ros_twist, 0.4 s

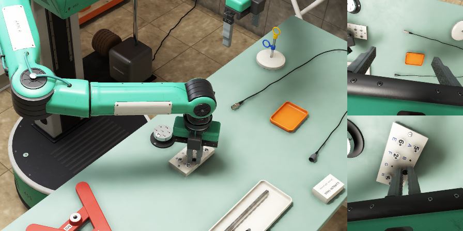R 676 -168 30, 1 0 -100, 84 54 1, 11. L 611 71 270, 0 0 -100, 0 100 0, 110. Camera 1256 -955 1150, -45 54 -71, 74 67 4

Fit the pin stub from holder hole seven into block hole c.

right_twist: {linear: {x: 0.000, y: 0.000, z: 0.002}, angular: {x: 0.00, y: 0.00, z: 0.00}}
right_gripper: {position: 0.026}
left_twist: {linear: {x: 0.000, y: 0.000, z: 0.000}, angular: {x: 0.00, y: 0.00, z: 0.00}}
left_gripper: {position: 0.110}
